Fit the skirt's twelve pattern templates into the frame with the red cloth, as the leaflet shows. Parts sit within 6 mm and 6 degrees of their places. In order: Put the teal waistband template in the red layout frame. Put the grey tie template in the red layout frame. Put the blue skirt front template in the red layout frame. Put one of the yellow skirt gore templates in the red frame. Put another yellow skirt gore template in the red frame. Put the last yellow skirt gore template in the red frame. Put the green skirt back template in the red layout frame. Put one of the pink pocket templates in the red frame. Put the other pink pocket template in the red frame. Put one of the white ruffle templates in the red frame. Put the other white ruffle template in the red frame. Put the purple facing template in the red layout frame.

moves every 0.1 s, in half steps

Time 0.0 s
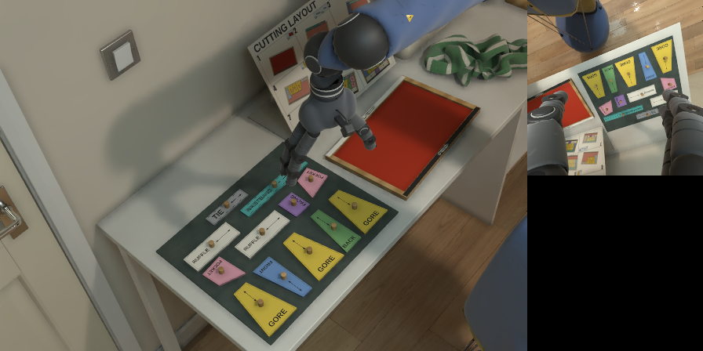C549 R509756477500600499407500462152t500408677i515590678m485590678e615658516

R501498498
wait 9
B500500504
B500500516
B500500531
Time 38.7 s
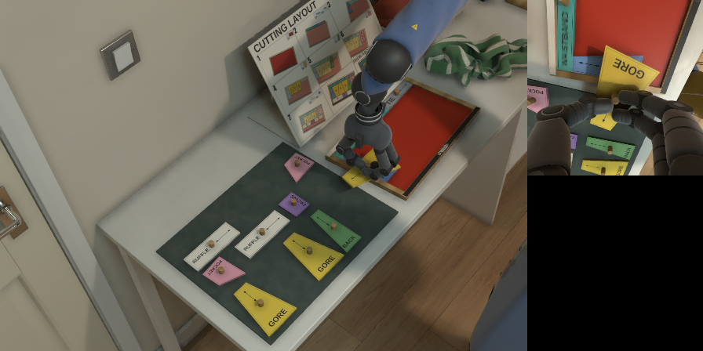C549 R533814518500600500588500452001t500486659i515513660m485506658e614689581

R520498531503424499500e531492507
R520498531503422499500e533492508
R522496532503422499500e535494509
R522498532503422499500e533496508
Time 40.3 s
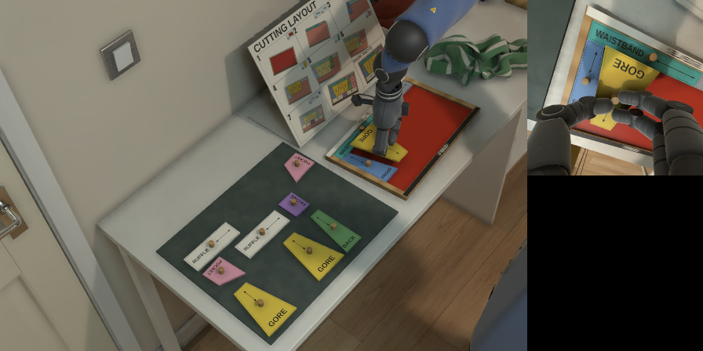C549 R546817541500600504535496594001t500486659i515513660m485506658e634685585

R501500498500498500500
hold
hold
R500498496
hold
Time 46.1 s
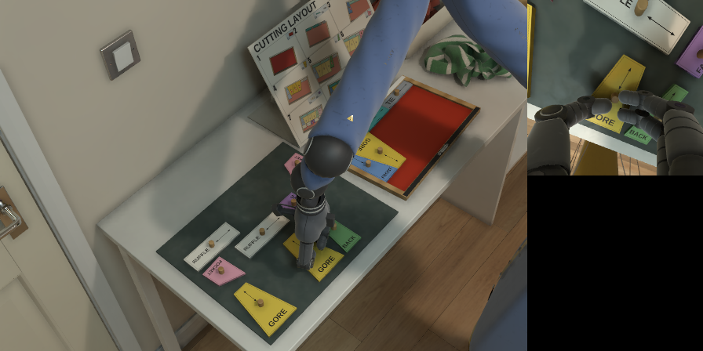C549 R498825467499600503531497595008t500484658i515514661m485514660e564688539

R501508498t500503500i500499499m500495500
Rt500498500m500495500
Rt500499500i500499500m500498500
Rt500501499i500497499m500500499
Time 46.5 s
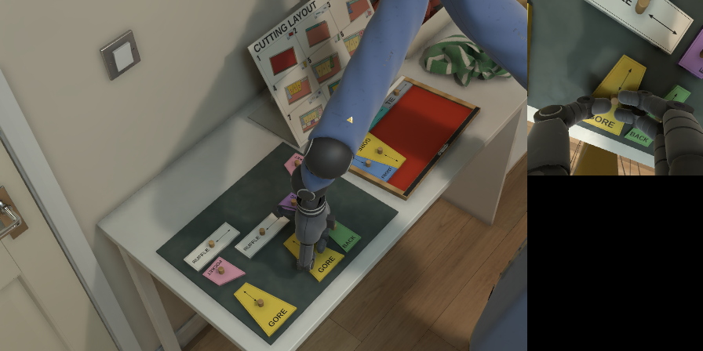C549 R498826467499600503531497595006t500483659i515513660m485509660e563688539

Rt500505498i500495498m500499498
Rt500506497i500495498m500498498
R501490498e503492493
R501480498t500505497i500494497m500498499e507486492
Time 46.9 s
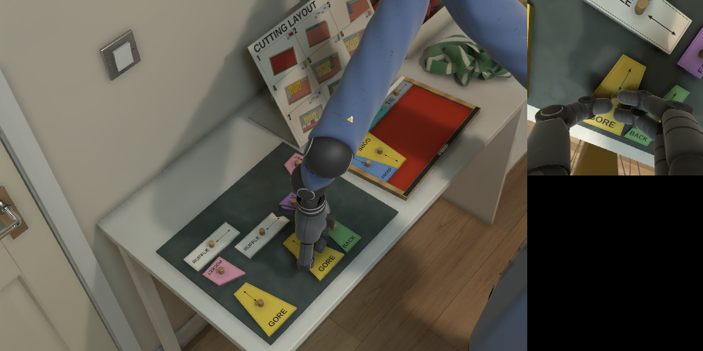C549 R498824467499600504531497595003t500485658i515513660m485508658e564688539

R501466498
R505460504m500498500
R516458521
R531462542501500498500
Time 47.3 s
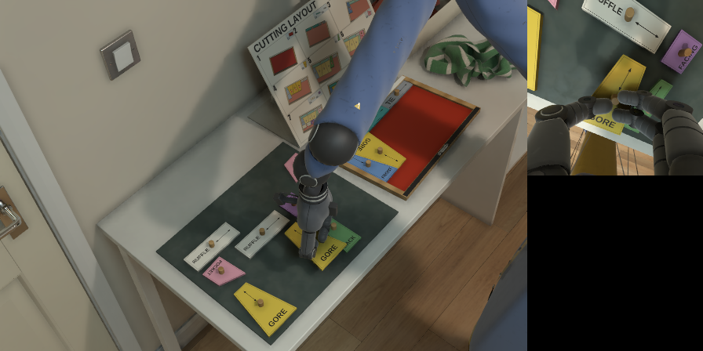C549 R500817471499600504531497595002t500485658i515513660m485506658e569683540

R552474573
R569488596
R577494608500498500500e593492582
R580496611e601492578
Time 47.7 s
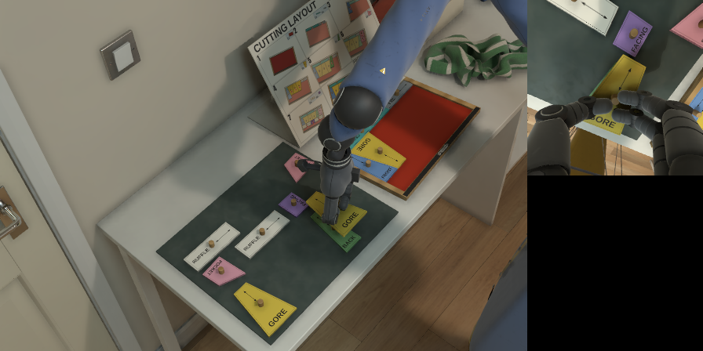C549 R514814492499600503531497595002t500485658i515513660m485506658e586680555

R580498611e602498575
R580498611
R580498611503498499500
R579498613e613510564
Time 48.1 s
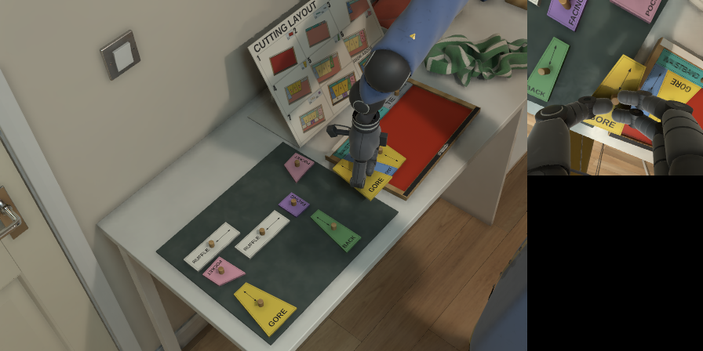C549 R532814517498600503530497595002t500485658i515513660m485506658e610681572

R578498610e614510555
R576498605e614516549
R570498599e605520544
R563500588e592520534
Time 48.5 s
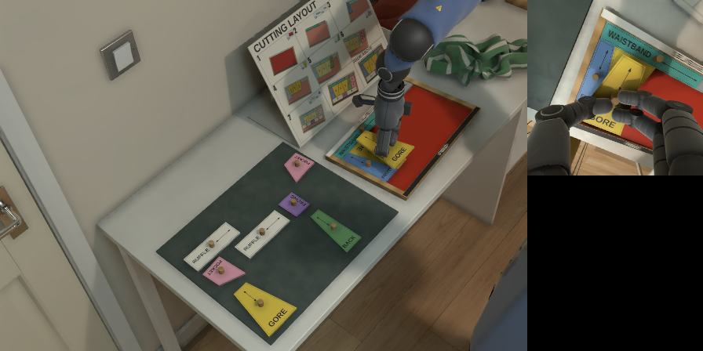C549 R547814540498600503530497595002t500485658i515513660m485506658e635684584

R550502572503498497500e573518527
R540508558e556520521
R527508542e539516517
R518508526e525514514
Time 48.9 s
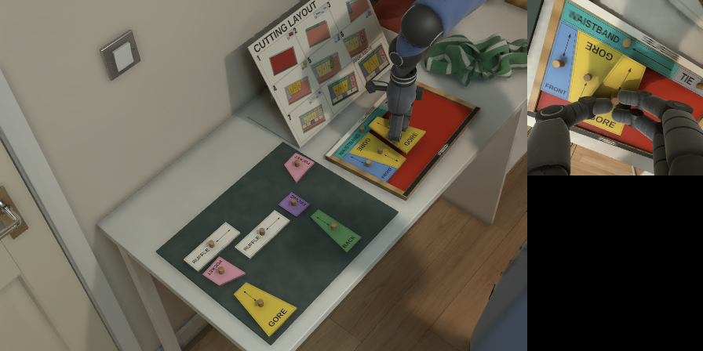C549 R555816552499600504529497596002t500485658i515513660m485506658e649688589

R510508512e512510509
R505506504e506506507
Re502504505
hold
hold
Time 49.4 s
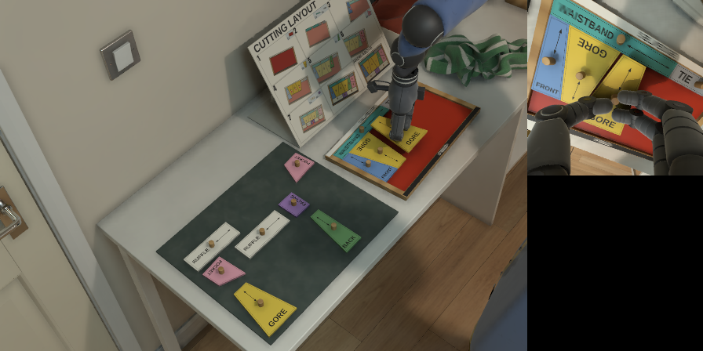C549 R557818553499600505529496596002t500485658i515513660m485506658e650689590

hold
hold
R499496497
hold
R499496497
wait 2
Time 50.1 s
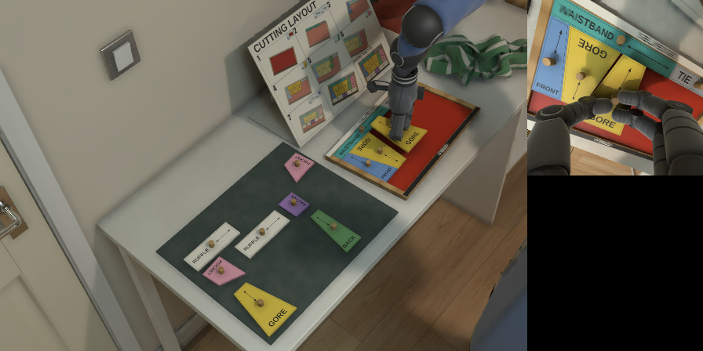C549 R556818553500600505529496596002t500485658i515513660m485506658e649689589

R498510499500498500500
R499522502500496500500e498534523
R500526500e500546530
R501522498e497540525
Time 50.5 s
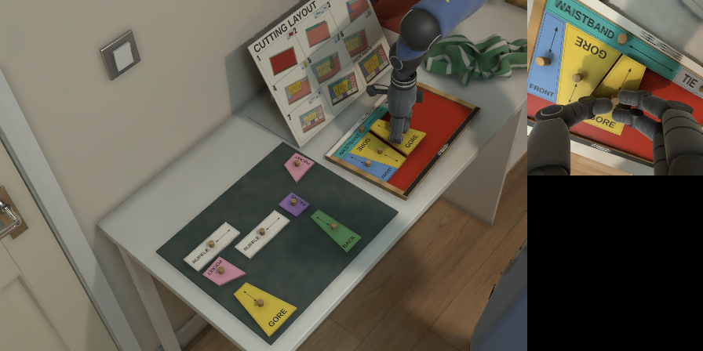C549 R556822554500600504527496596002t500485658i515513660m485506658e648694593

R499512497
R497504497
R497502497t500505498i500493497
R497502497
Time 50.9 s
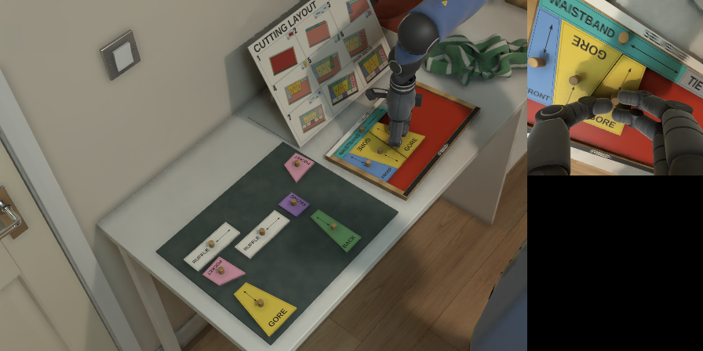C549 R556824554500600505527496596002t500485658i515513660m485506658e647696594

hold
R499500497
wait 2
R499500497t500504498i500494497
R499502497t500501499i500498499
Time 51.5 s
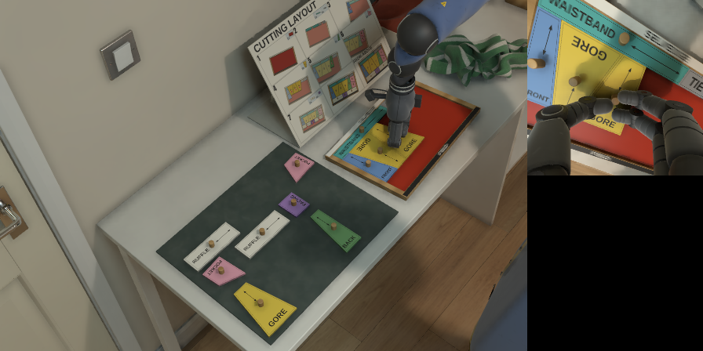C549 R555824553500600504527496596002t500485659i515513661m485506658e646696594

Rt500499500i500501500m500501500
R501500498t500497500i500502500m500502500
R501492498t500496500i500504500m500504500
R501484498t500495500i500505500m500505500
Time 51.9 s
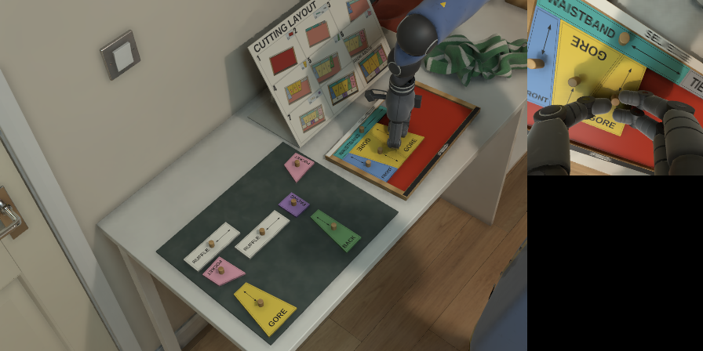C549 R555825554500600504527496596006t500483658i515515661m485508658e646697594

R499474497t500496500m500510501
R498468495t500498500m500509501
R491466484500498500500m500507501
R478470466500496500500m500504501
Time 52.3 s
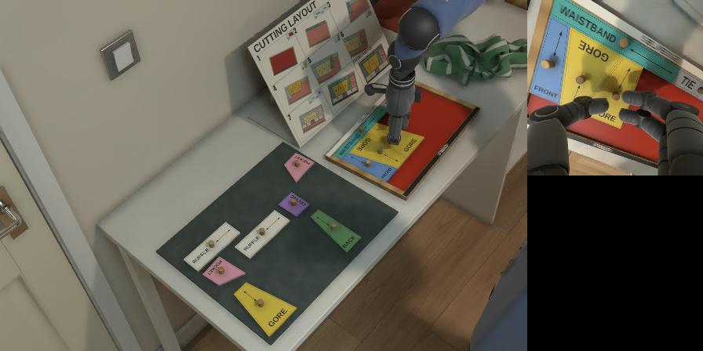C549 R554819552499600504527496596017t500479658i515519661m485517659e648694593

R457480439500492500500e442478478
R436488414500488500500e411476471
R423494397500486500500e388478462
R419496386498484499500e380484455
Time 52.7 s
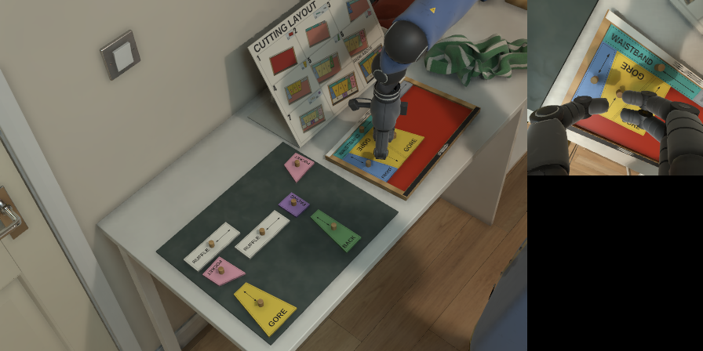C549 R542816536499600505519496598018t500479658i515519661m485519660e629688585

R419498386498484499500e383490452
R417498386499484502500e384492446
R417498386499484502500e388494441
R419498386497484501500e393498439
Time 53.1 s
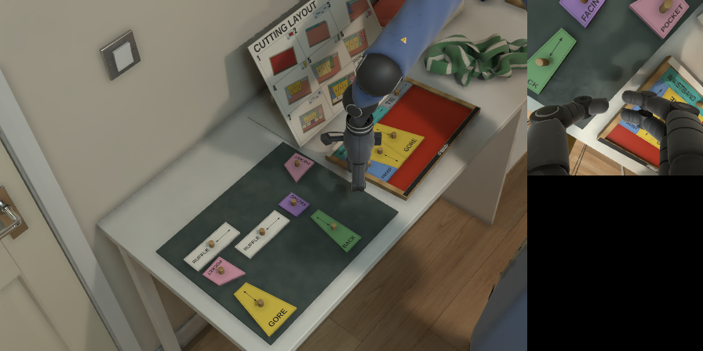C549 R525816511499600505507496600018t500479658i515519661m485519660e603684572

R417498386497484501500e395502433
R417496386499484502500e398504425
R418498388499484502500e405506422
R417498386499484502500e409508419
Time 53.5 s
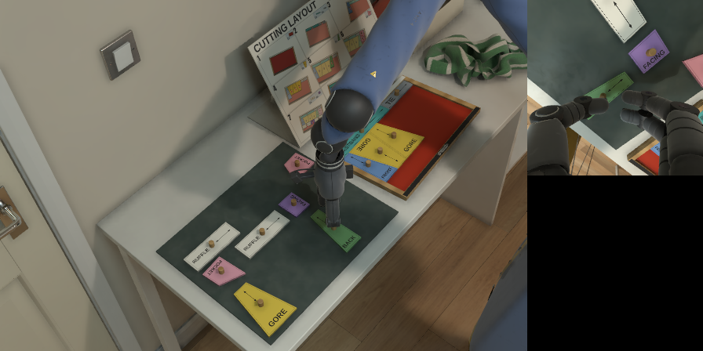C549 R507816487499600504495496600018t500479658i515519661m485519660e580684554

R419498386499484502500e413510414
R418496388499484502500e420510410
R417496390499484502500e425512408
R421498391499486502500e431514406
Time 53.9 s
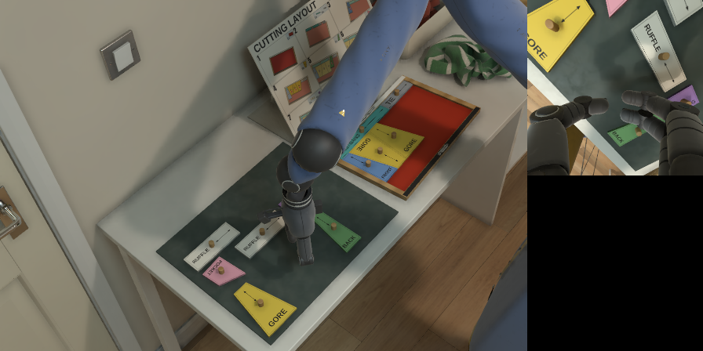C549 R489816462499600504483496598018t500479658i515519661m485519660e561686533

R427500398499486504500e439514411
R434500409499488504500
R446504428499490502500
R457510443499492502500
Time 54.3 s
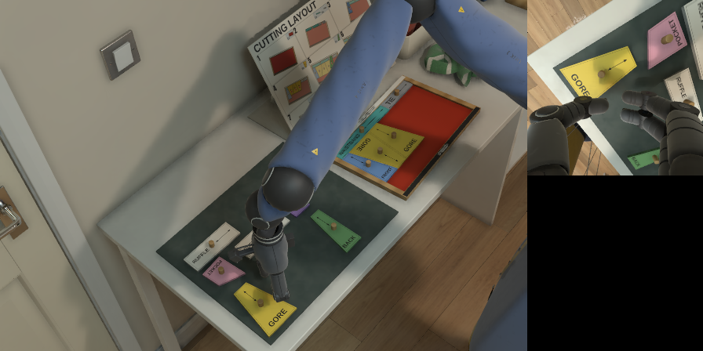C549 R475817443498600503474497597018t500479658i515519661m485519660e550688514

R470514459499494502500
R482514474499496502500
R490512486
R496508492
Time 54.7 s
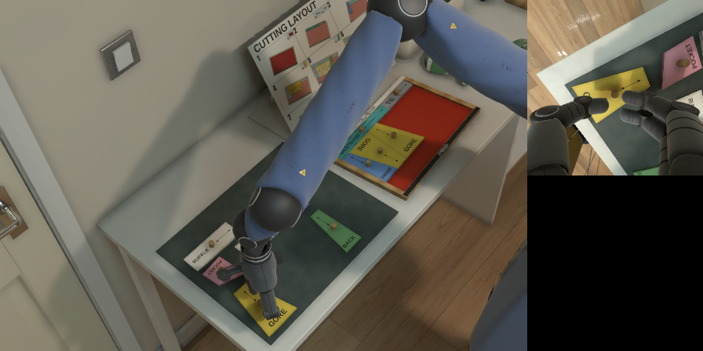C549 R470820436498600503471497596018t500479658i515519661m485519660e545692507

hold
hold
hold
hold
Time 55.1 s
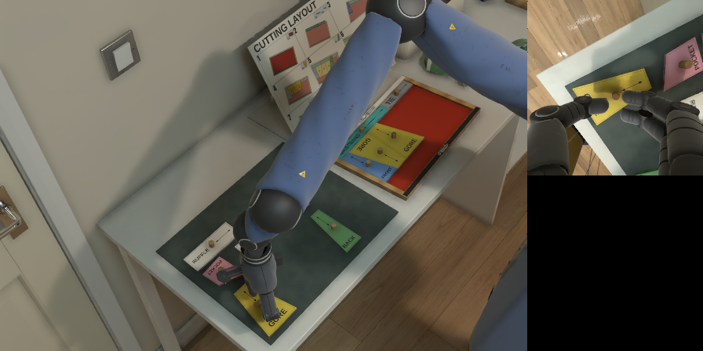C549 R470821436497600503471497596018t500479658i515519661m485519660e545692507

hold
R504498501
hold
hold
hold
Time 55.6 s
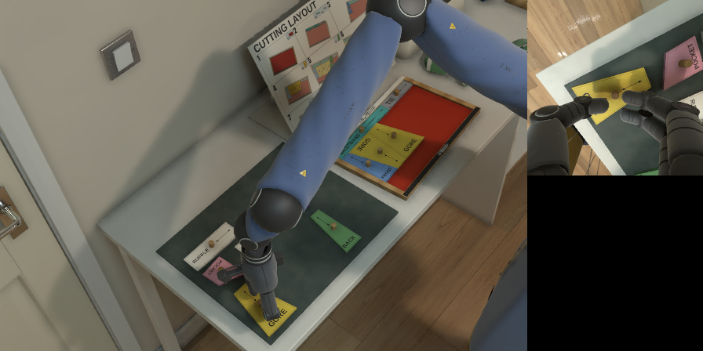C549 R470821436497600503471497596018t500479658i515519661m485519660e545692507

R503510499t500506500i500494499m500496500
R502520501
R502522501m500495500
R503516499t500503500i500495500m500495500
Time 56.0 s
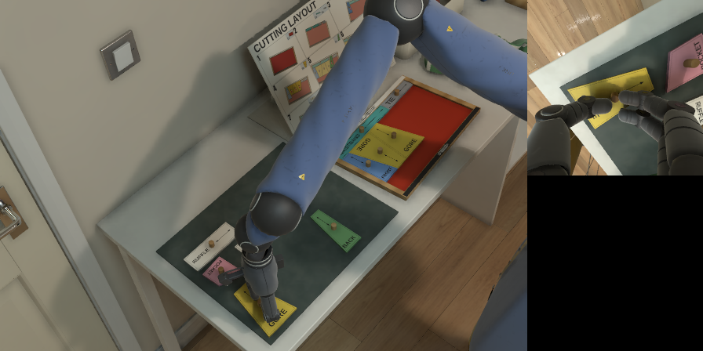C549 R470825436498600503471497596008t500484658i515514660m485515660e544694508

R503508499t500498500i500499500m500495500
Ri500501500m500495500
Ri500501500m500495500
Rt500501500i500499500m500499500
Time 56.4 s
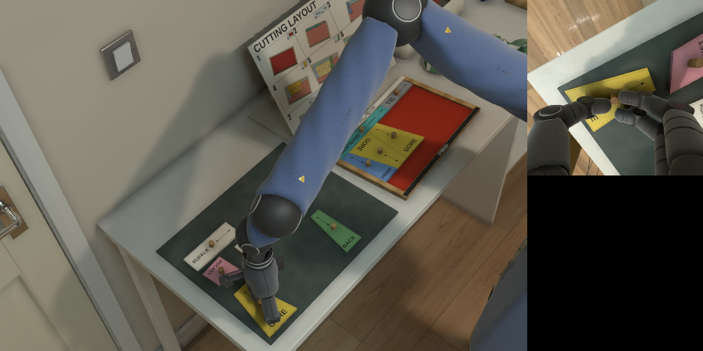C549 R470826436497600503471497596007t500483658i515514660m485510660e544695508

Rt500503499i500497499
R503496499t500505498i500495498m500499499
R503488499t500506497i500495498m500497498
R501478498
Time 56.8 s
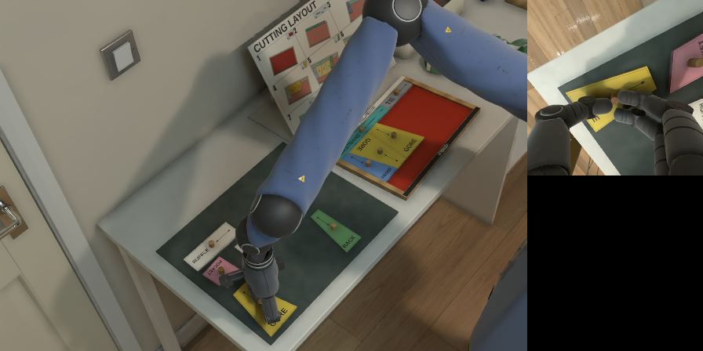C549 R470825436497600503471497596003t500485658i515513660m485508659e544694508

R502466501i500495498
R505458504500504500500i500494498m500498500
R518456522500516500500
R533462544500530500500t500505498m500499500
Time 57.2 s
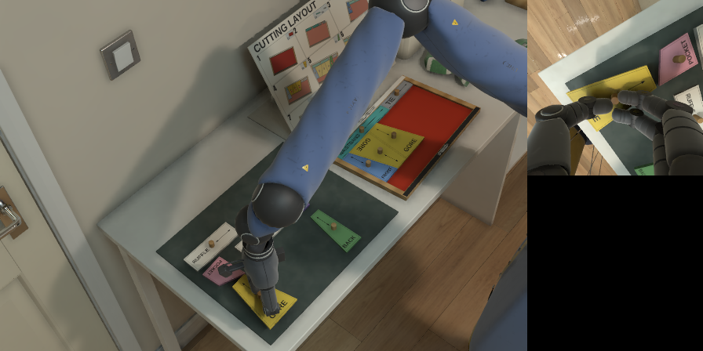C549 R472817438497600503476497597002t500485658i515513660m485506658e547690510

R554474572497548501500
R570486592496564500500
R580494607496572499500
R581498609498576499500t500506497i500493497m500499500e562514619
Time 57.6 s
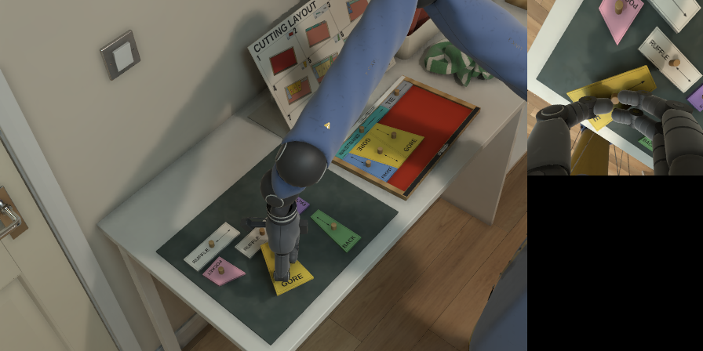C549 R485814457497600501519499598001t500486659i515513661m485505658e557691533

R582500607499578497500e568516615
R582498607499576497500e574520611
R583498610499576497500e582522612
R581500609497578497500e587522605
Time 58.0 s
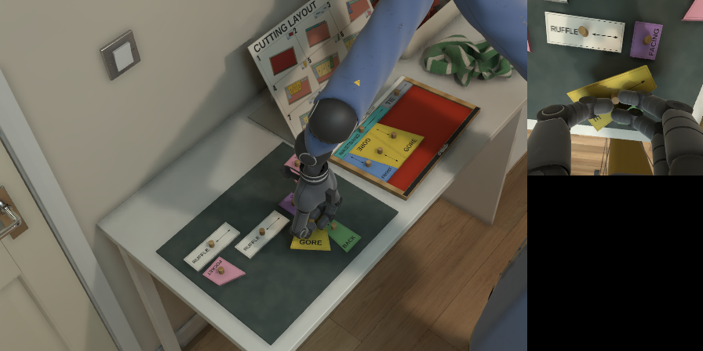C549 R502814481498600500569501572001t500486659i515513661m485505658e574694558

R579500609497578497500e592522596
R580500607500576496500e599514584
R580498607500576496500e609488562
R582496607500576496500e615488558
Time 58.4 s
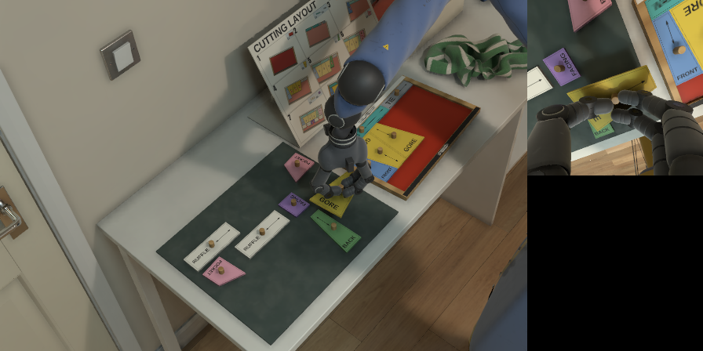C549 R519814504499600499597501523001t500486659i515513661m485505658e597696577

R582496607500576496500e615508564
R581500609500578496500e617524565
R577500608500576496500e615528558
R578498606502574494500e615530552
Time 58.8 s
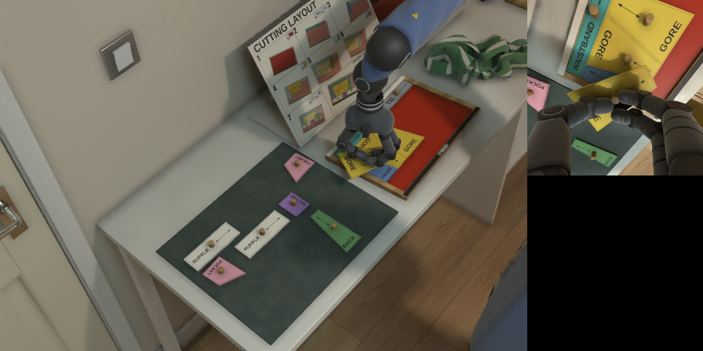C549 R536814529500600497594499466001t500486659i515513661m485505658e623699591

R577496603502574494500e614528543
R575498601502572494500e613524534
R569498594502568494500e605494511
R561500583501560496500e591468491
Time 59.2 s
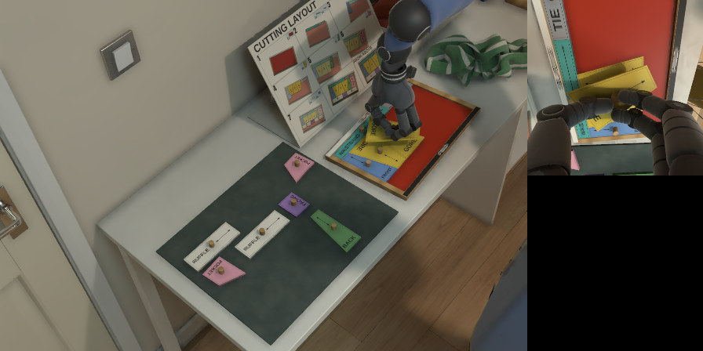C549 R552814551502600496563496423001t500486659i515513661m485505658e648702597

R551502568501550496500e573480493
R542506554501540496500e556506504
R530510541501528496500
R520510527503520499500
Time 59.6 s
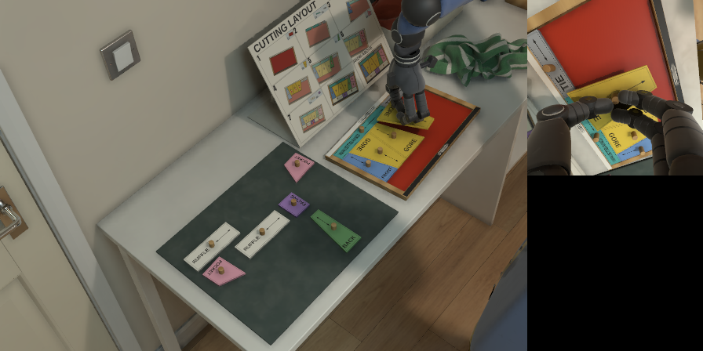C549 R562816564503600495536495407001t500486659i515513661m485505658e661701597

R510508512503510499500
R505504504503504499500
hold
hold
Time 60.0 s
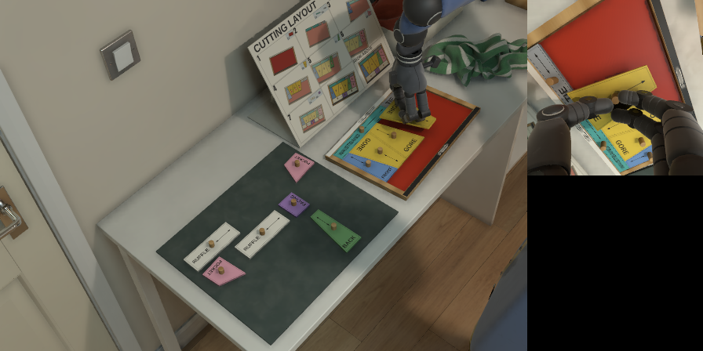C549 R563818566503600496531496405001t500486659i515513661m485505658e662703598

hold
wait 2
R498496495
hold
hold
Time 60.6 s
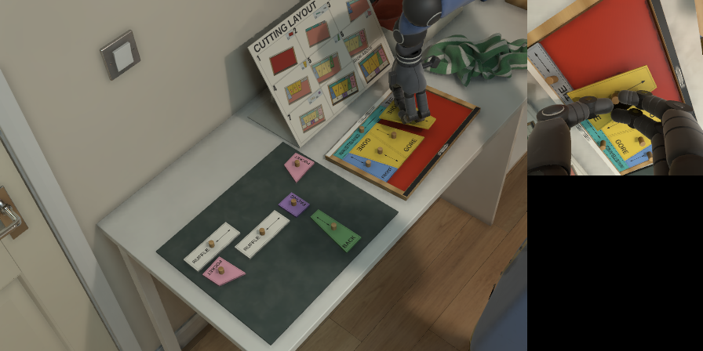C549 R563818566503600497532496405001t500486659i515513661m485505658e662702598

hold
R499510497502504505500
R499522497505508508500
R501526496
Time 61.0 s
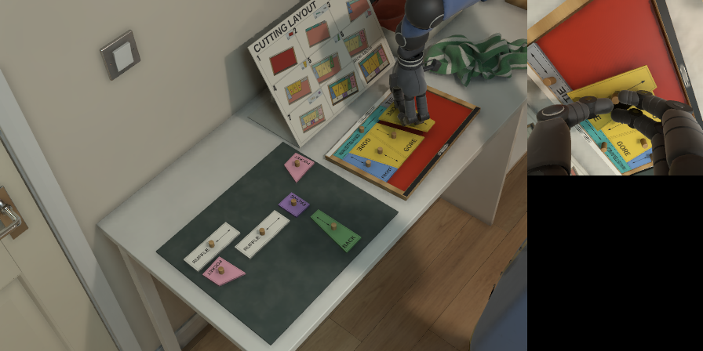C549 R563820566500600498529498404001t500486659i515513661m485505658e663705599

R499520497
R497512497502500501500
R497504497
R497500497
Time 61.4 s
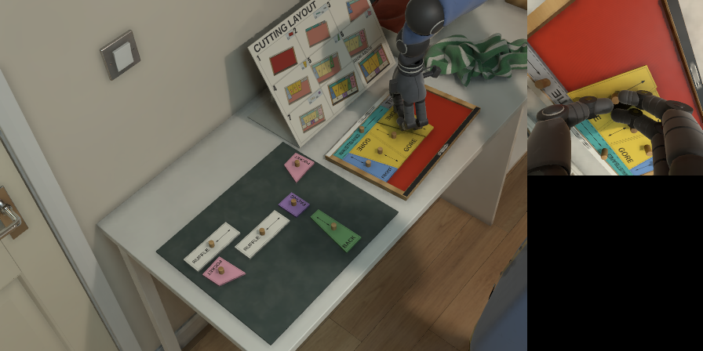C549 R562824566499600499528499404001t500486659i515513661m485505658e662706600

R497500497
R497500497
R499500497
R501500498
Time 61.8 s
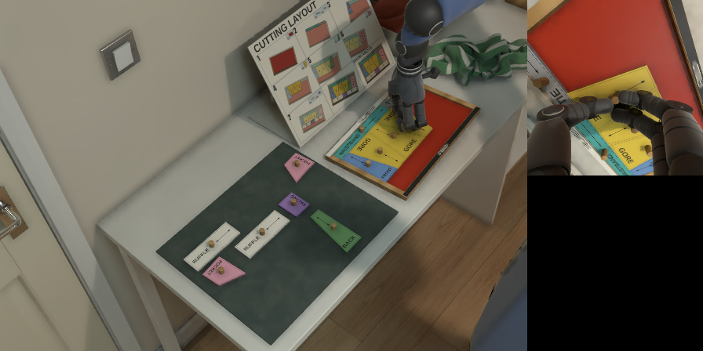C549 R562824566499600499528500404001t500486659i515513661m485505658e661707600

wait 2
R499500497t500503498i500496498
Rt500500501i500499500
R501500498t500498500i500501500m500502500
Rt500497500i500503500m500503500
R501492498t500496500i500504500m500505500e505496498
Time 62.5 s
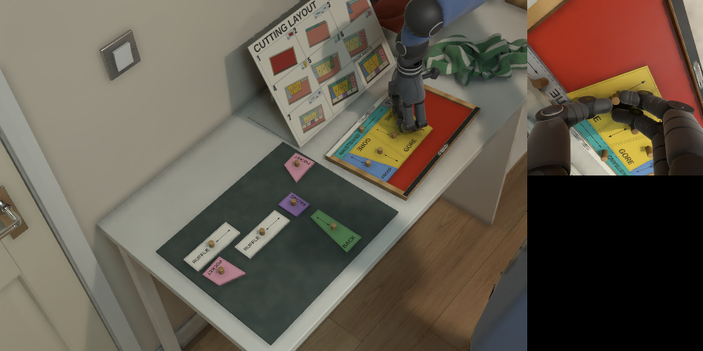C549 R562825566499600499528500404004t500484659i515515661m485506658e661707600

R499484497t500493500i500507500m500511501
R500474496t500496499i500504499m500511501
R498468495m500508501
R491466484500494500500m500504501
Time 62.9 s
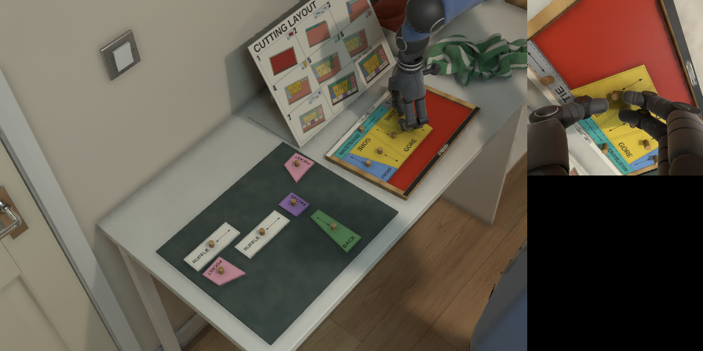C549 R561820566499600499528500404017t500479658i515520660m485517659e662704599

R480470467500486500500i500499500m500502501
R462480437501474498500e442470485
R444490409501464498500e410464479
R434494392501456498500e388468473
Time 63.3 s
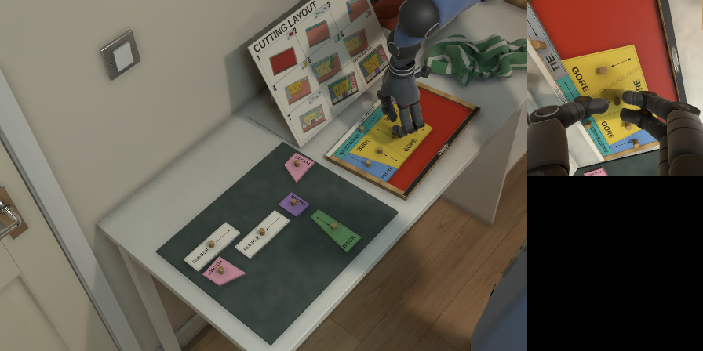C549 R554816553500600500545500411018t500479658i515519660m485519660e650697595

R429498386501452498500e382472467
R428498383500450500500e379476459
R427496381500450500500e378478454
R428496379498450499500e378482448
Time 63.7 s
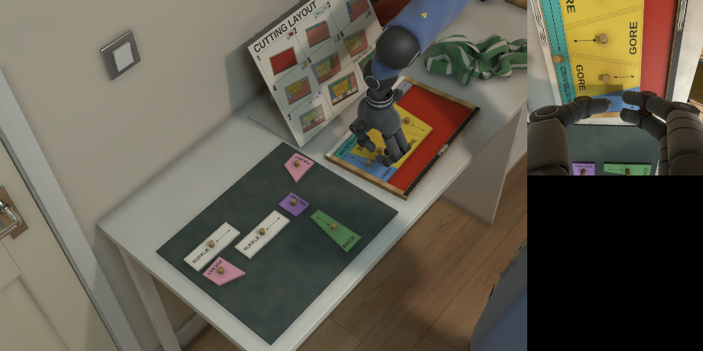C549 R539816529501600501574500433018t500479658i515519660m485519660e622690585

R428498379499450497500e381484441
R428498383498450499500e386488434
R429498386498452499500e393490432
R435498394498456499500e405494435
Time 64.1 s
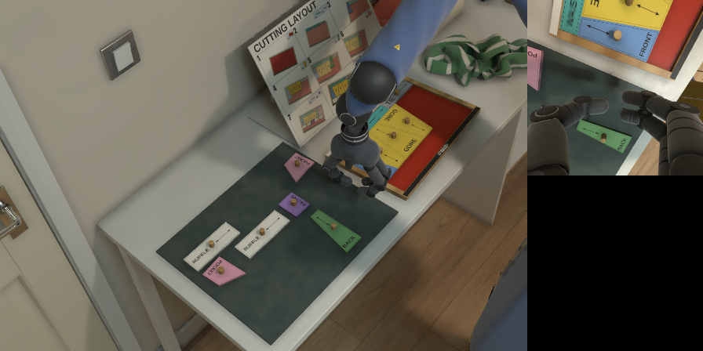C549 R523816503503600502593498464018t500479658i515519660m485519660e597686569

R443500406498462499500e418500439
R450504422498468499500e432504447
R461510438498474499500e447506459
R474514454497482501500
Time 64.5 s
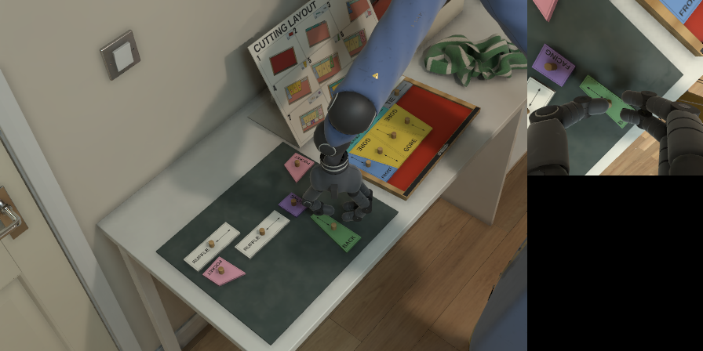C549 R513818486504600502599496488018t500479658i515519660m485519660e581685556

R482512468499488502500
R490510481
R495508492500498500500
R500504496
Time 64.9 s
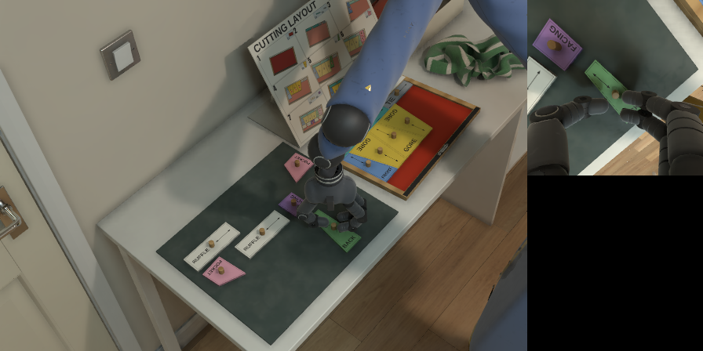C549 R510820482504600502600496494018t500479658i515519660m485519660e576687553

hold
hold
hold
R499510497t500505500i500495500m500495500
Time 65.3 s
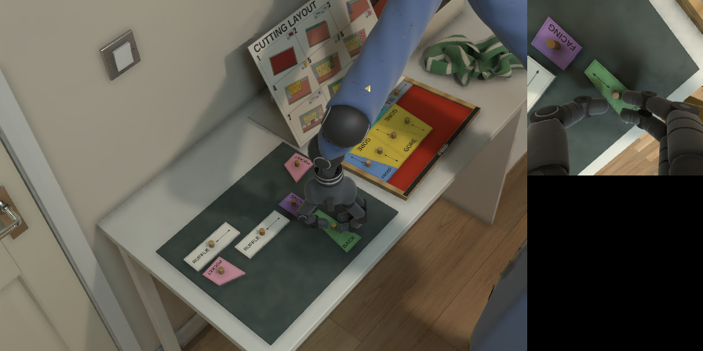C549 R510821482504600502600496494017t500479658i515519660m485519660e576687553

R499520497
R499522497t500505500i500495500m500495500
R501516498t500503500i500495500m500495500
R501508496t500503500i500501500m500495500
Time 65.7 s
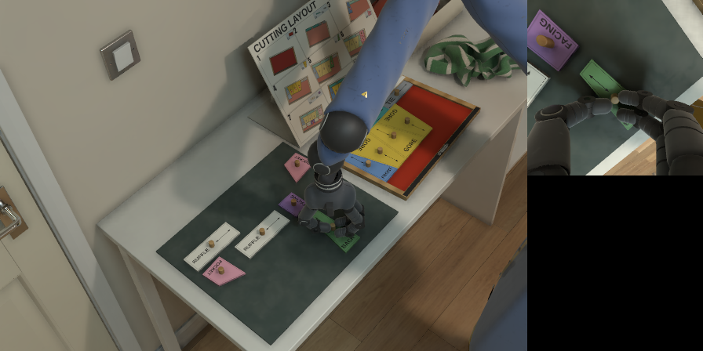C549 R510825482504600502600496494006t500484658i515513660m485512660e574690554

Rt500498500i500501500m500495500
R501500498t500499500i500499500m500498500
Rt500501499i500496499m500500499
Rt500505498i500495498m500499498
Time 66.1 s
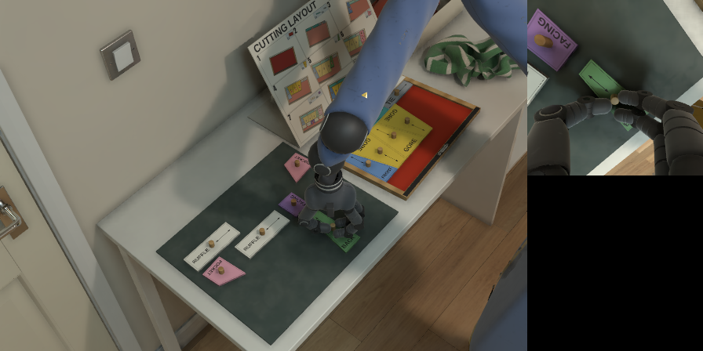C549 R510826482504600502600496494005t500484658i515513660m485509659e574690554

R501496498t500506497i500495497m500498498
R501488498i500495498
R501480498m500498500
R501468498i500494498m500498500
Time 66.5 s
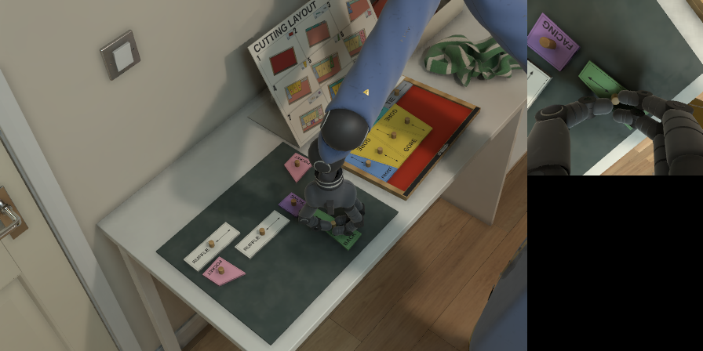C549 R510823482504600502600496494002t500485658i515513660m485507658e575689554

R504460501t500505498
R515458518e537474514
R530462541e553476529
R549474568e573486551
